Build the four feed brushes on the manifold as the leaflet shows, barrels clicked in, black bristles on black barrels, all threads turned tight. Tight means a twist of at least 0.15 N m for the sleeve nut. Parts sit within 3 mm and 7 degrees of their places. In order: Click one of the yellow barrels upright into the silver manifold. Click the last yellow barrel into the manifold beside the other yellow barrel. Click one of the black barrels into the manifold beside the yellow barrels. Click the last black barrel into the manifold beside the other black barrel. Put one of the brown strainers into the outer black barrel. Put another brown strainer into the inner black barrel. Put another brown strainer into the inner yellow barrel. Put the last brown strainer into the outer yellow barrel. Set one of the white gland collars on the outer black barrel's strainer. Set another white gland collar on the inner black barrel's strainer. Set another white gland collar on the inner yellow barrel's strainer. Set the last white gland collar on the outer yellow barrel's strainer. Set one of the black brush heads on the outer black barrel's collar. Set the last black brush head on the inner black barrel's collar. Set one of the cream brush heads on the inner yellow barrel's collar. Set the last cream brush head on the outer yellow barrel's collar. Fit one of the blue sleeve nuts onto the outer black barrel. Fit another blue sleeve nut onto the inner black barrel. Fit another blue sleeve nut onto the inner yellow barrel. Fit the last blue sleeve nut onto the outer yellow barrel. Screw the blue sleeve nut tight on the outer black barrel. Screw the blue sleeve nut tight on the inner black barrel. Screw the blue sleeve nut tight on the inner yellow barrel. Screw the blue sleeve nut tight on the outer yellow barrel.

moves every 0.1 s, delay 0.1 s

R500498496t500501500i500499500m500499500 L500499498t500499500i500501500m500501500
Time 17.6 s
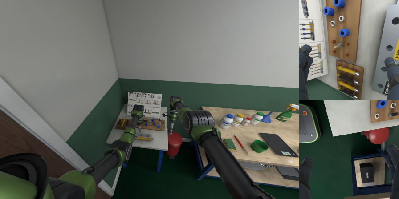C538 R544677379500600500520500598126t500425646i512574647m488574647e550587316 L478698404509588547483548414126t500575645i512426647m488426647e459639307 E511538

R496502504505499500500t500509500i500491500m500491500 L501499493t500491500i500509500m500509500
R489509518512498501500t500512500i500488500m500488500 L502499485501501500500t500488500i500512500m500512500
R484515524516498501500t500511499i500489499m500489499e493544488 L504499478503502499500t500489500i500511500m500511500
R484517519516498501500t500510499i500490499m500490499e494566480 L504498473503503499500t500489500i500511500m500511500
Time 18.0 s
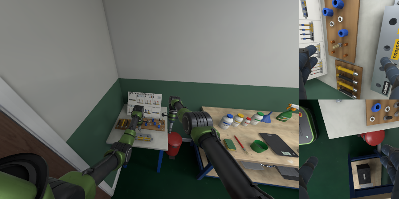C538 R541679384499600509518491598108t500437646i512562647m488562647e549593314 L479698400510587548482549415109t500564646i512438647m488438647e458642303 E511538

R486517511514498501500t500511500i500489500m500489500 L505498471504503499500t500489500i500511500m500511500
R488516506513498501500t500512500i500488500m500488500 L505498470504503499500t500489500i500511500m500511500
R487517505513498501500t500512500i500488500m500488500 L506499465504503499500t500489500i500511500m500511500
R484522501516498501500t500512500i500488500m500488500 L508498453506505499500t500489500i500511500m500511500
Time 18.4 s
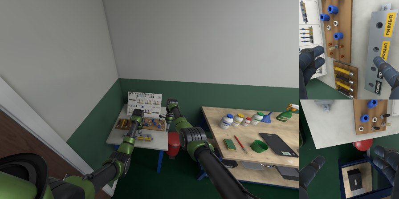C538 R536686389498597523516477596081t500450645i512548647m488548647e547612307 L480698391513585551480553417082t500550646i512451647m488451647e457650293 E511538

R480528493519498502500t500512500i500488500m500488500 L509497439508506498500t500489500i500511500m500511500
R479530482521497502500t500512500i500488500m500488500 L509496430509507498500t500489500i500511500m500511500
R479526470521497503500t500512500i500488500m500488500 L510495426509508498500t500489500i500512500m500512500
R481520459521496503500t500512500i500488500m500488500 L510494425509508498500t500488500i500512500m500512500
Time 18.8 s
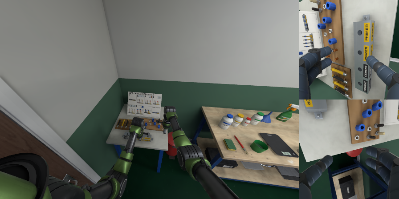C538 R529695385495590543514458589052t500465646i512534647m488534647e546634291 L483697371518580558475561424056t500537646i512464647m488464647e454659270 E511538

R485514449520496503500t500512500i500488500m500488500 L510494426509509497500t500488500i500512500m500512500
R487507440519496503500t500503500i500498500m500498500 L509494427508509497500t500496499i500502499m500502499
R490499433518497504500t500513496i500490497m500490497 L508493427507509497500t500487496i500510497m500510497
R493491427518497504500t500504500i500496500m500496500 L508493427506510497500t500495500i500505500m500505500
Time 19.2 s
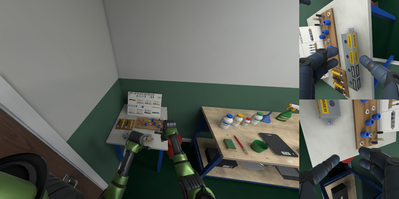C538 R525699369490578561512440579032t500476645i512525646m488525646e548654264 L487695347527573563470568433035t500526645i512474646m488474646e446663246 E511538

R496483423517497504500t500512497i500491498m500491498 L507492427506510497500i500504501m500504501
R499476421516497503500t500498501i500501501m500501501 L507492427505511497500t500501501i500499501m500499501
R501470424514497503500t500497501i500501501m500501501 L506492430504511498500t500486495i500511497m500511497
R503468430512497503500 L506492436503511498500t500496499i500503499m500503499
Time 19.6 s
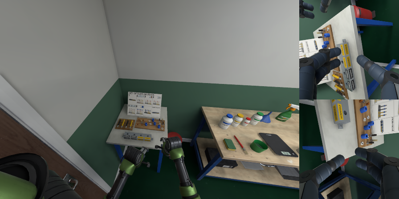C538 R524692344485566574512427567023t500480644i512520646m488520646e553663233 L489692324536568563465573441023t500519644i512479646m488479646e435660226 E511538

R504468440510498503500 L505493445502510498500t500503501i500500501m500500501
R504472452508498503500 L504494456501509498500
R503478465506499502500 L502496468500507498500
R502487480 L501497481i500499500m500499500
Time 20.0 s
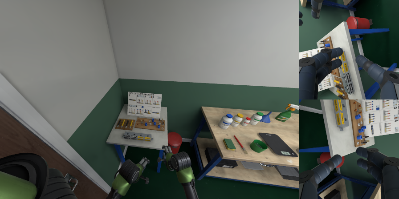C538 R525683327481557580513421560026t500478645i512521647m488521647e558663214 L491690309544566560460575447025t500522645i512480647m488480647e424655216 E511538

hold
hold
hold
hold
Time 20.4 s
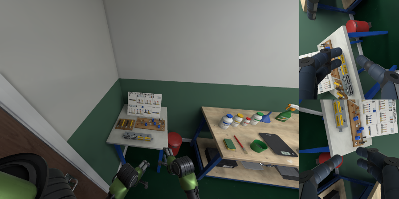C538 R525681325481556581514420559026t500478645i512521647m488521647e558662211 L491690306545566559460575447025t500522645i512479647m488479647e422654214 E511538

B503501505
B510503516
B518506530
B526510542
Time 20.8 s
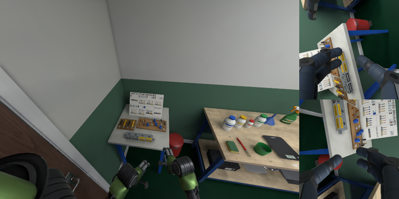C538 R525681326481556581514420558026t500478645i512521647m488521647e558662213 L491690307545566560460575447026t500522645i512479647m488479647e422654217 E511538

B533513553
B538515562
B542516568
B544517572
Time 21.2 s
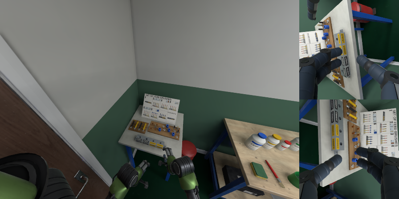C538 R525681325481556581514420559026t500478645i512521647m488521647e558662211 L491690306545566559460575447026t500522645i512479647m488479647e422654214 E511538

B544518574
B543518573
B541517569
B538515563
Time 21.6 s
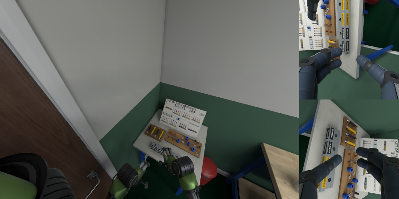C538 R525681325481556580514420559026t500478645i512521647m488521647e558662211 L491690306545567559460575447026t500522645i512479647m488479647e422654214 E511538

B533513554
B526510544
B519507532
B512504519
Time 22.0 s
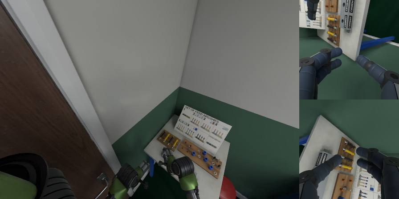C538 R525681324481556580514420559026t500478645i512521647m488521647e559662209 L491690305546567559460575447026t500522645i512479647m488479647e423654212 E511538

hold
hold
B500500500
R501502499 L501503499
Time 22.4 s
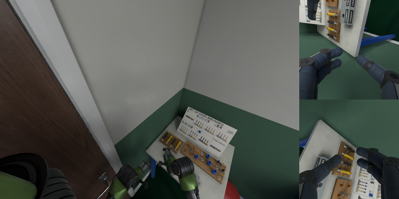C538 R525681325481556581514420559026t500478645i512521647m488521647e558662211 L491690306545566560460575447026t500522645i512479647m488479647e422654215 E511538

R500510501e500509501 L500510501e501509500
R499519502e500518500 L499519501e500518500
R500528500e500525499 L500528500e500525499
R500531499e500527499 L500531499e500527499
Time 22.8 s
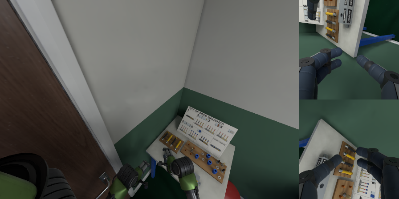C538 R525682325481556581514420559026t500478645i512521647m488521647e558662210 L491691306545566559460575447026t500522645i512479647m488479647e423654214 E511538

R500531498e500527499 L500531499e500527499
R500528499e500527500 L500528499e500527500
R500526499e500527500 L500526499e500527500
R500524500e500527501 L500524499e500527500
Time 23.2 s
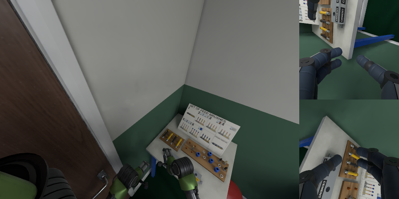C538 R525683325481556581514420559026t500478645i512521647m488521647e558662211 L491692307545566560460575447026t500522645i512479647m488479647e422654214 E511538

R500520500e499528502 L500520499e501528501
hold
hold
hold
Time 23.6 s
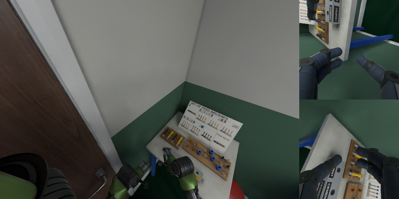C538 R525681325481556581514420559026t500478645i512521647m488521647e558662211 L491690306545566559460575447026t500522645i512479647m488479647e422654214 E511538

hold
E498501
E481512
E452531
E421552
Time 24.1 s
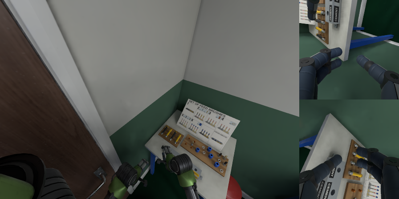C541 R517680327475556579509420560026t500478645i512521647m488521647e559661216 L485689306541566563464575444026t500522645i512479647m488479647e423653209 E507541

E399565
E396567
E413556
E445536
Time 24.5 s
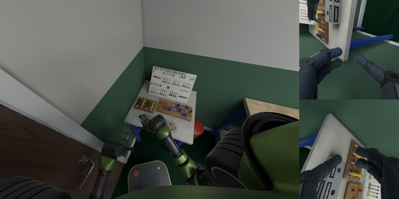C556 R473673330445556562484420558026t500478645i512521647m488521647e557654245 L453682297512566574490575434026t500522645i512479647m488479647e436646183 E483556

L500500500
hold
hold
hold
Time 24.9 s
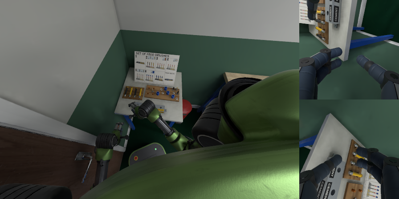C560 R464672328439556556479420556026t500478645i512521647m488521647e555653252 L446681294505566575496575434026t500522645i512479647m488479647e441645179 E478560

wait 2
R501502505497505501500
R502504511494511501500
R503507520488519503500
R503509527484526504500
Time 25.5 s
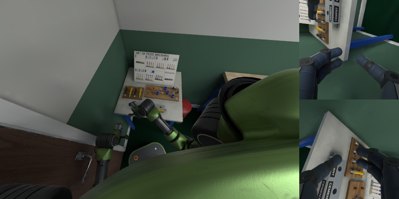C560 R464673331445559559486424563026t500478645i512521647m488521647e553653254 L446681294505566575496575434026t500522645i512479647m488479647e441645179 E478560

R504512533480533504500
R505513537478536504500
R505513540477538505500
R506513541477539505500
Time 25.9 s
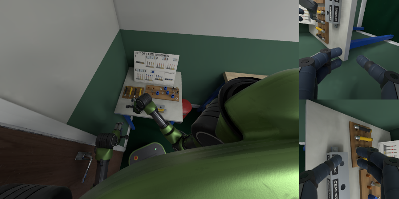C560 R466678343465571561517441579026t500478645i512521647m488521647e544654262 L446681294505566575496575434026t500522645i512479647m488479647e441645179 E478560

R506513541476539504500
R507513541476539504500
R507513540476539504500
R507512540476539504500
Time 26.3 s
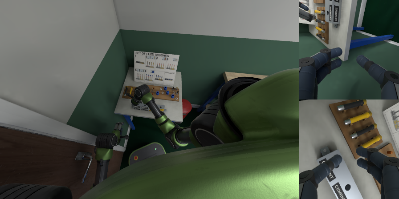C560 R469683357487585550555464576026t500478645i512521647m488521647e535653275 L446681294505566575496575434026t500522645i512479647m488479647e441645179 E478560

R507512540475539504500
R507511540475539504500
R508511539475539504500
R508511539475539504500
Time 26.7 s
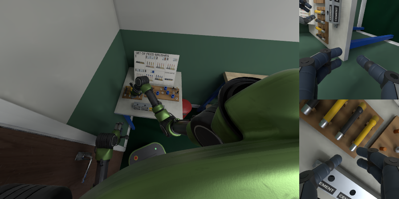C560 R471687369500596527585486551026t500478645i512521647m488521647e528648290 L446681294505566575496575434026t500522645i512479647m488479647e441645179 E478560

R509511538475538503500
R509511535476537503500
R508510530478534503500
R506510523480530503500
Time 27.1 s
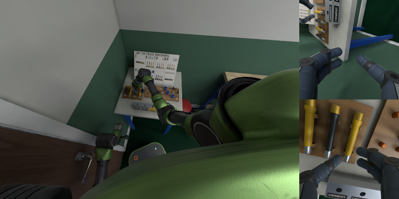C560 R474691381502600498599498514026t500478645i512521647m488521647e525641305 L446681293505566575496575434026t500522645i512479647m488479647e441645178 E478560

R504509516483525502500
R503509509486519501500
R501506504491512501500
hold
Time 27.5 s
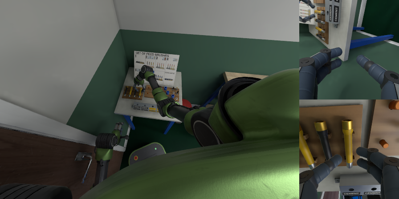C560 R475695385498598480599500490026t500478645i512521647m488521647e524636313 L446681293505566575496575434026t500522645i512479647m488479647e441645178 E478560

hold
hold
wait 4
R501499498
hold
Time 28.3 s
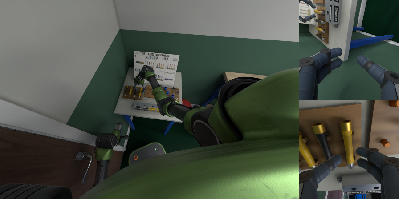C560 R475695385497598479599500488026t500478645i512521647m488521647e525635313 L446681293505566575496575434026t500522645i512479647m488479647e441645178 E478560

hold
hold
R501508500
R501516500
R501520500
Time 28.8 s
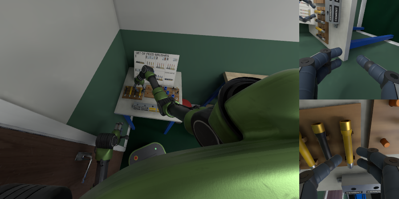C560 R475696385497598479599500488026t500478645i512521647m488521647e525635314 L446681293505566575496575434026t500522645i512479647m488479647e441645178 E478560

R500518499
R500512499
hold
hold
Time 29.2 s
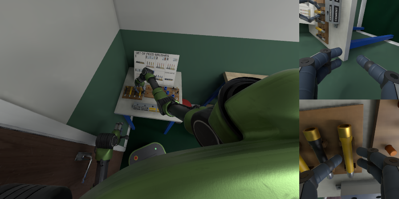C560 R475702385497598479599500488026t500478645i512521647m488521647e524635314 L446681293505566575496575434026t500522645i512479647m488479647e441645178 E478560

hold
hold
Rt500504500i500495500m500495500
hold
Rt500504500i500495500m500495500
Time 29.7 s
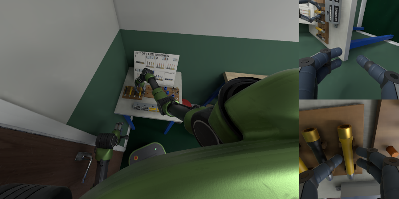C560 R475702385497598479599500488020t500481645i512518647m488518647e524635314 L446681293505566575496575434026t500522645i512479647m488479647e441645178 E478560

Rt500504500i500495500m500495500
Rt500504500i500495500m500495500
Rt500504500i500495500m500495500
Rt500505498i500496498m500496498
